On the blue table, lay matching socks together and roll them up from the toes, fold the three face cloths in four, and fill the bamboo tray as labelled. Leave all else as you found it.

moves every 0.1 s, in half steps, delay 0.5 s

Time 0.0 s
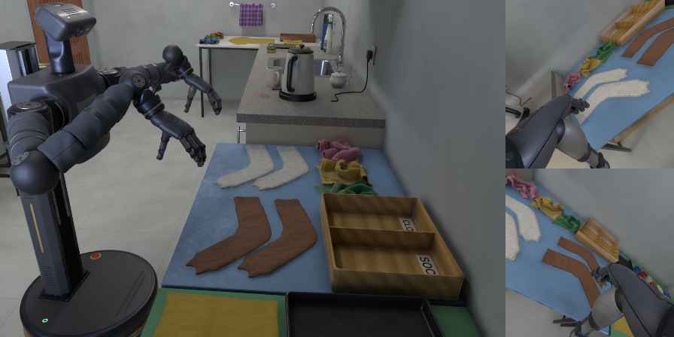C527 R458619503500600500599500486096t515488623i521606624m504606625r487607622l472604602e390604447 L459623617500600500401500514096t515512623i521394624m504394625r487393622l472396602e421603695

hold
R500496500 L500496500
R500486500e500486500 L500486500e500486500
R500472500e500470500 L500470500e500470500
R498458501e501462502 L500458500e502462499
R498448501e503456501 L498448501e504456498
R500450500e503454501 L500450500e502454499
R500460500e500460500 L500460500e500460500
R500466500e500466500 L500468500e500466500
R500464500e500464500 L500466500e500464500
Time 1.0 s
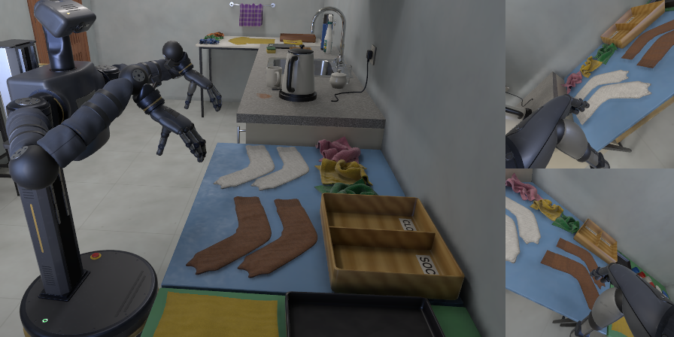C527 R458612503500600500599500485096t515488623i521606624m504606625r487607622l472604602e390599447 L459615617500600500401500514096t515512623i521394624m504394625r487393622l472396602e422598695

R500462500e500462500 L500462500e500462500
R500462500e500462500 L498462501e500462500
R500464500e500462500 L497462499e500462500
R500464500e500464500 L500464500e500464500
R500468500e500466500 L500468500e500468500
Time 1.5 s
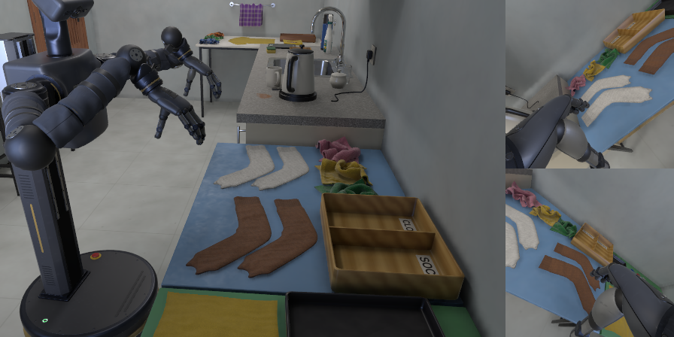C527 R458602503500600500599500485096t515488623i521606624m504606625r487607622l472604602e390588447 L459605617500600500401500514096t515512623i521394624m504394625r487393622l472396602e422587695

R500470500e500470500 L500470500e500470500
R498470501e500470500 L500470500e500470500
R498474501e497472499 L500474500e501472502
R500486500e496478497 L500486500e497476504
hold
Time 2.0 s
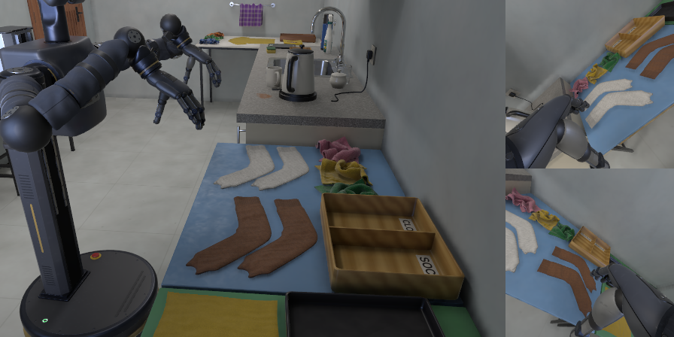C527 R458592503500600500599500486096t515488623i521606624m504606625r487607622l472604602e390578447 L459595617500600500401500514096t515512623i521394624m504394625r487393622l472396602e422577695

hold
hold
hold
hold
B500500503
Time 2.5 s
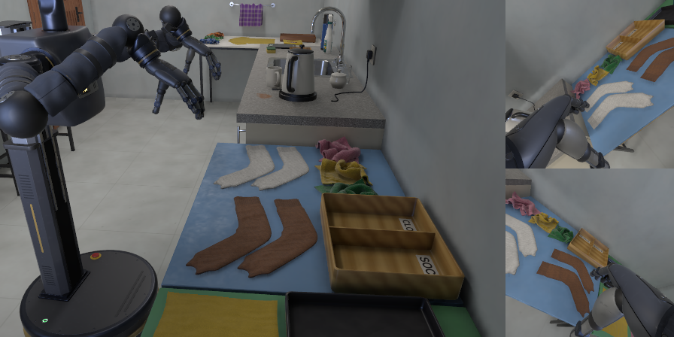C527 R458587503500600500599500486096t515488623i521606624m504606625r487607622l472604602e390572447 L459590617500600500401500514096t515512623i521394624m504394625r487393622l472396602e421571695

B501500510
B501500519
B502500528
L499500503 B503500537
B503500545
R502500504 L499500503 B503500552
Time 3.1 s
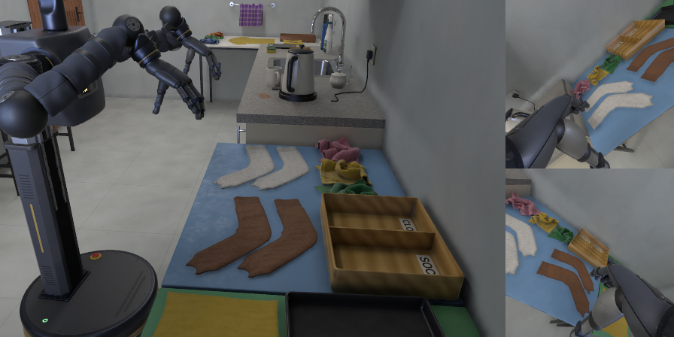C527 R459587504500600500599500487096t515488623i521606624m504606625r487607622l472604602e391572447 L459590618500600500401500513096t515512623i521394624m504394625r487393622l472396602e420571696

B504500558
B505500564
B505500569
B505500574
B505500577
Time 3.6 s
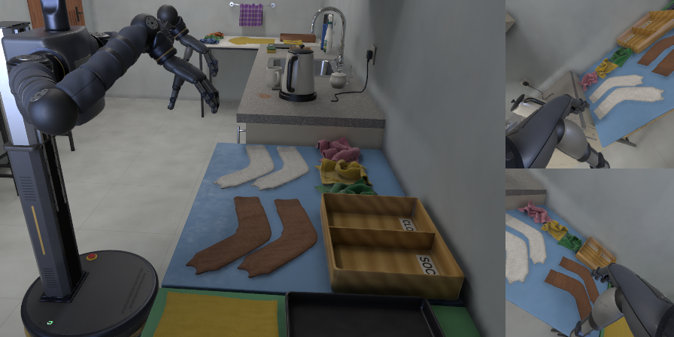C527 R470587522500600500600500501096t515488623i521606624m504606625r487607622l472604602e412572456 L453590635500600500400500499096t515512623i521394624m504394625r487393622l472396602e403571706

R498498501 B506500580
L498500501 B506500581
B506500582
B506500581
B506500580
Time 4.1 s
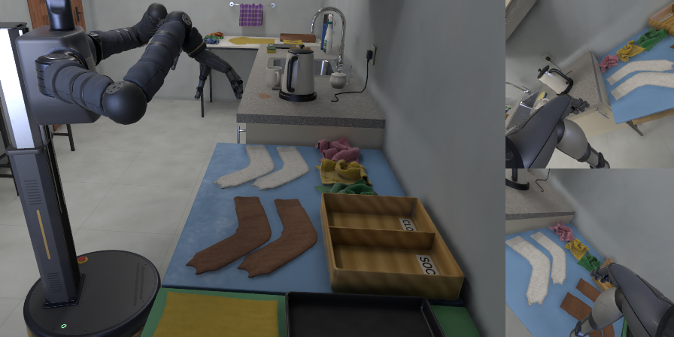C527 R483587558500600500596500528096t515488623i521606624m504606625r487607622l472604602e445572478 L437590662500600500404500472096t515512623i521394624m504394625r487393622l472396602e370571717

B505500578
B505500574
B505500569
B505500564
B504500558
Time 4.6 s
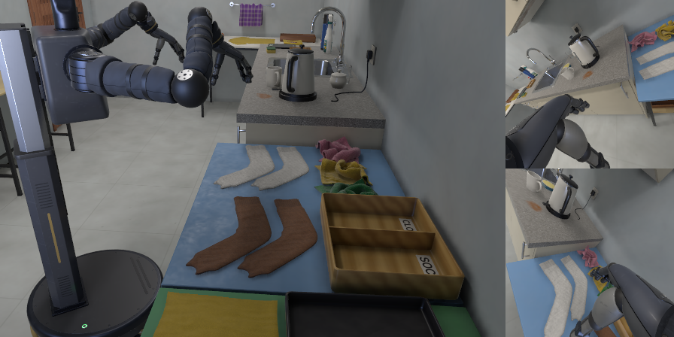C527 R486587601500600500583500556096t515488623i521606624m504606625r487607622l472604602e473572514 L410590687500600500417500444096t515512623i521394624m504394625r487393622l472396602e330571719

B504500551
B503500543
R501500497 L502498499 B503500535
B502500526
B502500517
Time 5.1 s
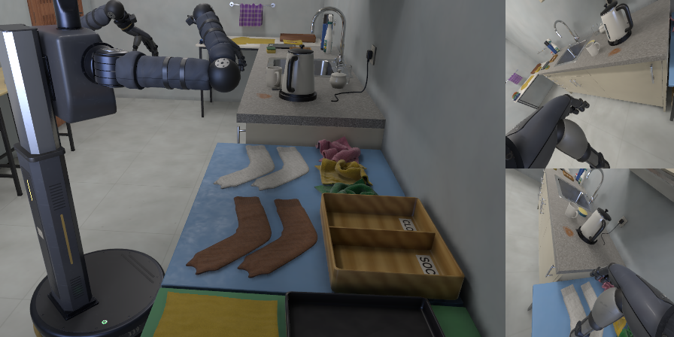C527 R479587634500600500568500574096t515488623i521606624m504606625r487607622l472604602e488572549 L385590699500600500432500426096t515512623i521394624m504394625r487393622l472396602e297571711

R503500496 L504500498 B501500509
B505500502
B517500500
B532500500
B545500501
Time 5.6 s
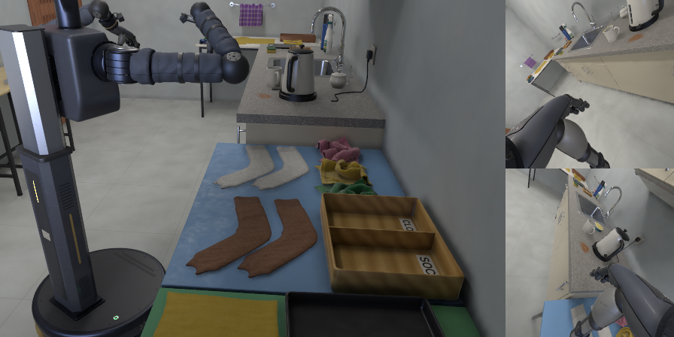C527 R471587653500600500557500582096t515488623i521606624m504606625r487607622l472604602e492572567 L369590704500600500444500417096t515512623i521394624m504394625r487393622l472396602e282571704

B553500502
B554500502
B548500502
R495496494 B537500502
B522500501
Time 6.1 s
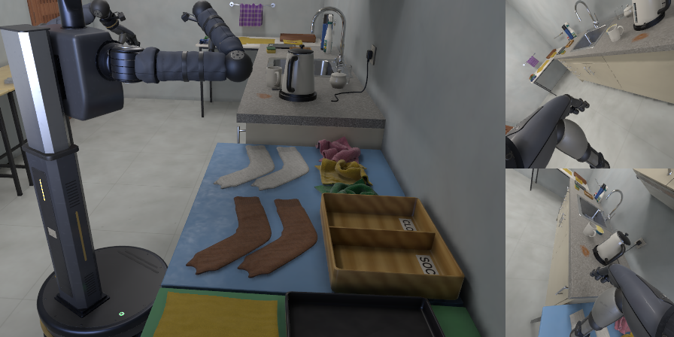C527 R476586659500600501556499583096t515488623i521606624m504606625r487607622l472604602e499572577 L374589711500600501444501417096t515512623i521394624m504394625r487393622l472396602e289571715

B508500499
L494496492 B501500491
B500500480
R503500496 B502500468
B504500458
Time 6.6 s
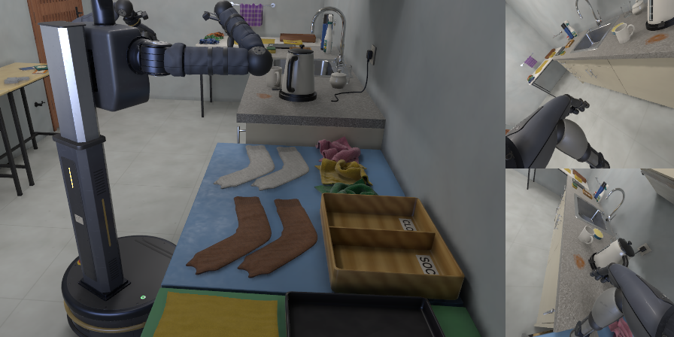C527 R491587683500600500556501583096t515488623i521606624m504606625r487607622l472604602e512572597 L389591734500600500444499417096t515512623i521394624m504394625r487393622l472396602e302571733

L508502503 B505500449
R502500499 B505500442
B506500436
L498498496 B506500430
R501500497 B507500425
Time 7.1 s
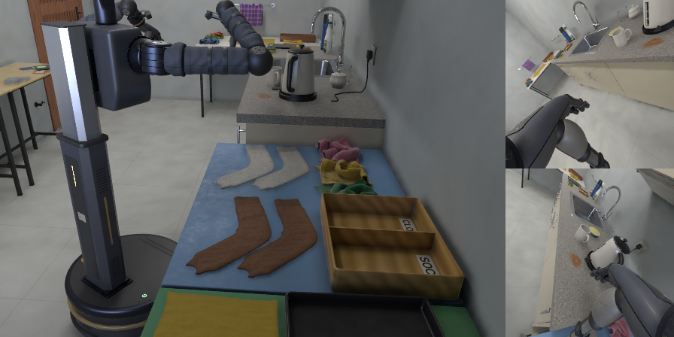C527 R495586675500600500561500579096t515488623i521606624m504606625r487607622l472604602e511572586 L396590732500600500439500421096t515512623i521394624m504394625r487393622l472396602e312571739

B507500423
B507500422
B507500422
B507500423
B507500427
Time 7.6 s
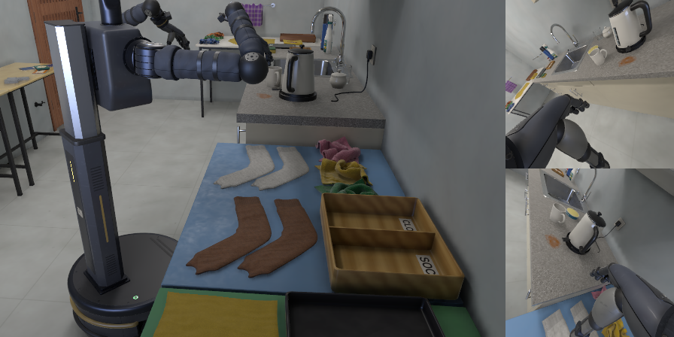C527 R509587646500600500578500562096t515488623i521606624m504606625r487607622l472604602e502572555 L427590726500600500422500438096t515512623i521394624m504394625r487393622l472396602e349571753

B506500432
B506500438
B505500446
B504500455
R499498503 B503500465
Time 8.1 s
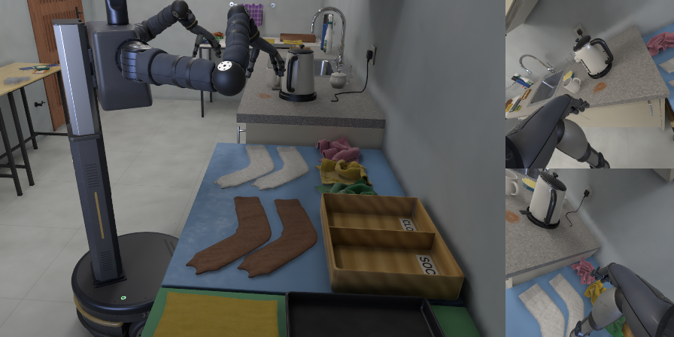C527 R516587604500600500594500534096t515488623i521606624m504606625r487607622l472604602e482572522 L464590706500600500406500466096t515512623i521394624m504394625r487393622l472396602e393571757

B503500475
R500500504 L497500504 B502500486
hold
hold
hold
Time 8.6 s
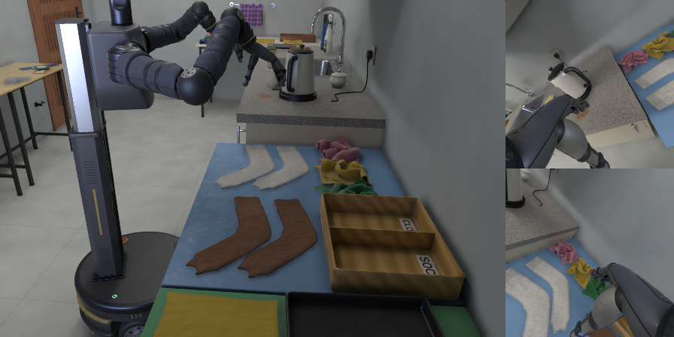C527 R513587579500600500599500516096t515488623i521606624m504606625r487607622l472604602e465572505 L481590688500600500401500484096t515512623i521394624m504394625r487393622l472396602e422571752

hold
hold
R501504497500504500500t500502501i500498501m500498500r500498500l500498501 L516504483t500498501i500502501m500502500r500503500l500502501
R503510496500508500500t500510501i500490501m500489500r500489500l500492504 L534508465t500490501i500510501m500511500r500511500l500508504
R506520495500512500500t500511501i500489501m500488500r500488500l500492504 L552514444t500489501i500511501m500512500r500512500l500508504
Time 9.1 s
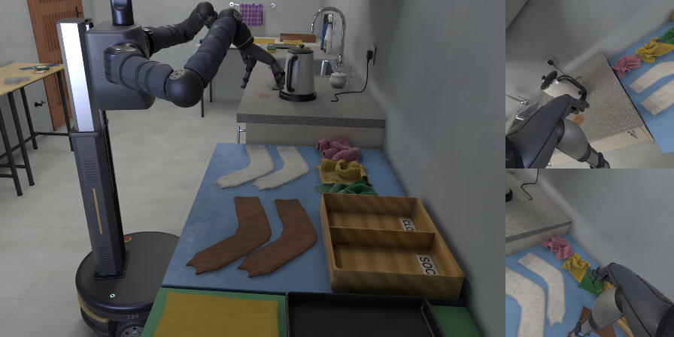C527 R513587576500600500599500513096t515488623i521606624m504606625r487607622l472604602e463572503 L483590686500600500401500487096t515512623i521394624m504394625r487393622l472396602e426571751

R509528491500516500500t500514500i500488500m500488500r500489500 L566520431500502500500t500486500i500512500m500512500r500512500
R509532491500518500500t500512500i500489500m500488500r500488500l501495503 L568526427t500488500i500511500m500512500r500512500l501505503
R507536492500518500500t500513500i500488500m500488500r500488500l501488503 L565530429t500487500i500512500m500512500r500512500l501512503
R504538494500516500500t500507500i500489500m500488500r500488500l500491503 L560534433t500493500i500511500m500511500r500511500l500509503
R504540494500516500500t500506500i500496500m500495500r500495500l500492501 L560536438499502498500t500494500i500504500m500505500r500505500l500508501e550512448
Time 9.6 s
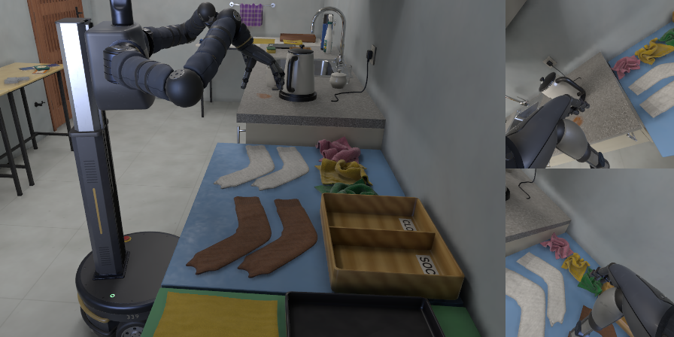C527 R513588576500600500600500509090t515494624i521599626m504600625r488600622l472600605e463573504 L488591681500600500401500487090t515506624i521401626m504400625r488400622l472400605e436572746

R505544493500518500500t500501500m500500499r500497500l499498499 L558540441t500499500m500500499r500503500l499502499e544512446
R505546493500518500500t500511499i500495499m500498499l499499498 L555544445t500489499i500505499m500502499l499501498e540516446
R505548493500518500500t500502500i500498500m500498500l499505498 L553546450t500498500i500502500m500502500l499495498
R505550493500516500500t500509499i500494499m500496500r500499500l500500499 L553548455499502498500t500490499i500506499m500504500l500500499
R504554495500516500500t500497501i500501501m500499501l500499500 L549550459t500503501i500499501m500501501l500501500
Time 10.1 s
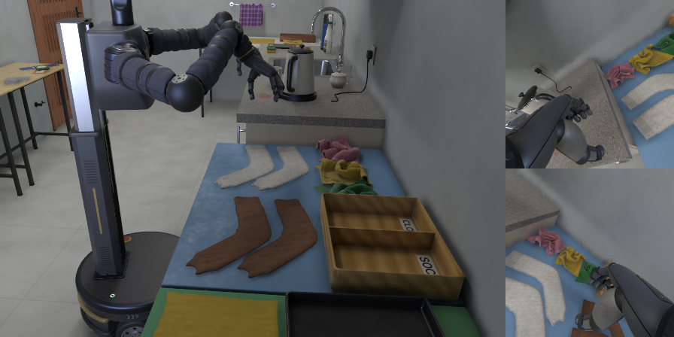C527 R515598573500600500600500493055t515511624i521581625m504581625r488582622l473584611e463576503 L506599662499600500401499488056t515489624i521419625m504418625r488418622l473416611e454575730

R504554495500518500500t500497500i500501500 L544552464t500503500i500499500
R505556493500518500500 L543552469499502498500
R505558493500518500500t500498500i500501500e500518504 L540554473
R504560494499516498500e501518506 L537558476t500501500
R503564496499516498500 L536564479500502500500
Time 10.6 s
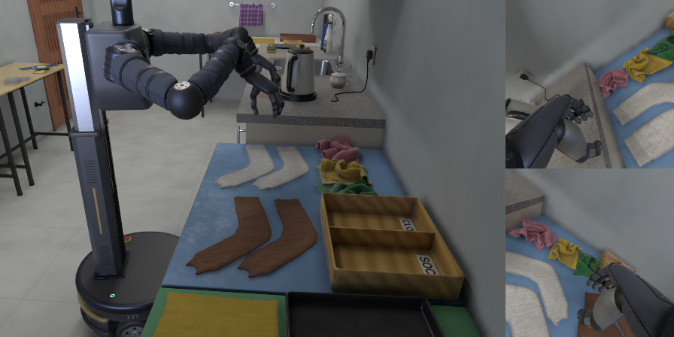C527 R517613571500600500597500475044t515519624i521577625m504578625r488580622l473582609e462582504 L522613647499600500401499490043t515481624i521423625m504421625r488420622l473418609e463581716

R503572496500516500500 L536568482
R504576495500516500500 L534574483501502497500e504528469
R504582494500518500500 L529582483e502530470
R502584495500518500500 L528586484499502498500e502534468
R503588496500516500500 L525590487
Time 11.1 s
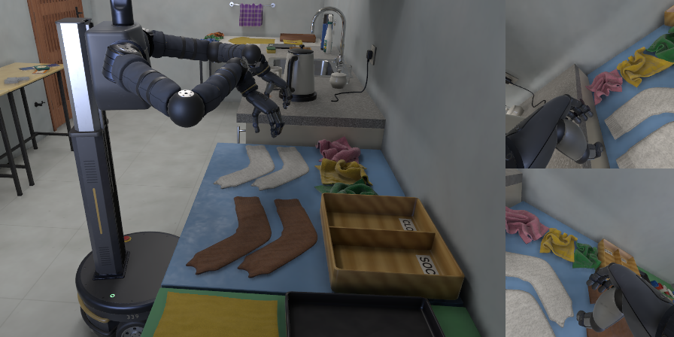C527 R518629570500600500591500459050t515514624i521579626m504579626r488580622l472582609e463588506 L534629639499600500400499491050t515486624i521421625m504421626r488420622l472418609e467588707

R504588495500516500500 L525588492500502500500
R503574496500512500500 L518574495
R501552497499508498500e502516513 L510554497
R499526498499506498500e502506508 L504528498499500498500
hold
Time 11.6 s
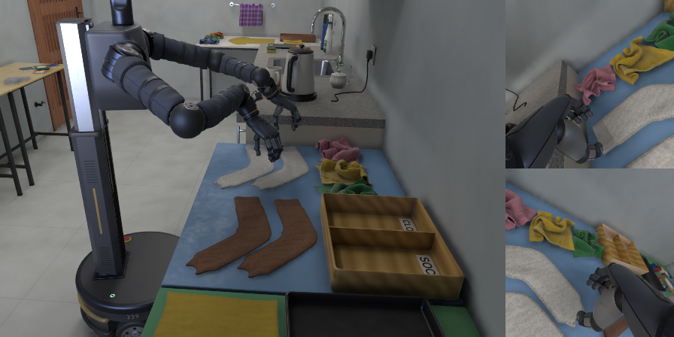C527 R519649568500600500584500446050t515514624i521579626m504579626r488580622l472582609e462598509 L541649635500600500400500493050t515486624i521421625m504421626r488420622l472418609e467597697

R498500501
hold
R501500502 L501500502
R500508500 L501510502
R500514500 L500518500
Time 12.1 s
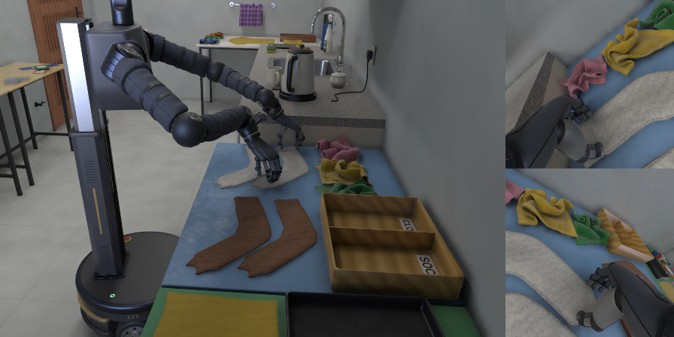C527 R520664568500600500579500439050t515514624i521579626m504579626r488580622l472582609e462603512 L545664634500600500400500494050t515486624i521421625m504421626r488420622l472418609e466602692

R500518500 L499520498
R500516500 L500512500
R500512500 L500502500
R498508501
R498506501 L500500500
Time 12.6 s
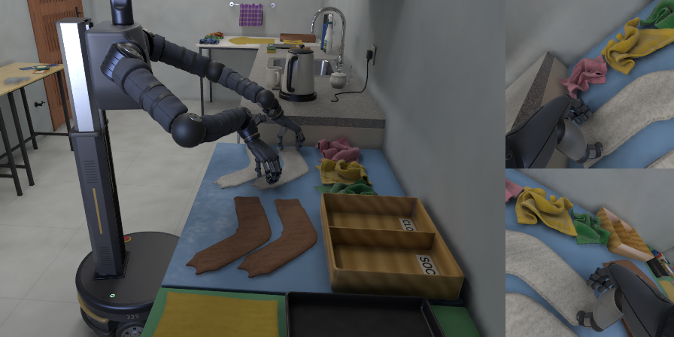C527 R520666568500600500579500439050t515514624i521579626m504579626r488580622l472582609e462604512 L545667634500600500400500494050t515486624i521421625m504421626r488420622l472418609e466604692

R500506500 L500502500
R500506500
Rm500501500 L500502500
hold
L500502500
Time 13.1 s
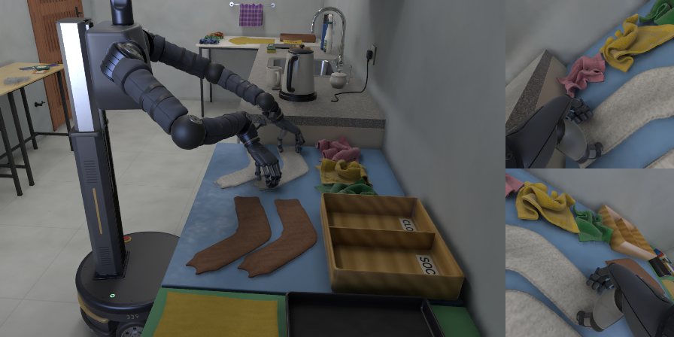C527 R520669568500600500579499439050t515514624i521579626m504579625r488580622l472582609e462605513 L545668634500600500400500494050t515486624i521421625m504421626r488420622l472418609e466604691

hold
hold
hold
hold
Rt501500500 L502502499
L502504499
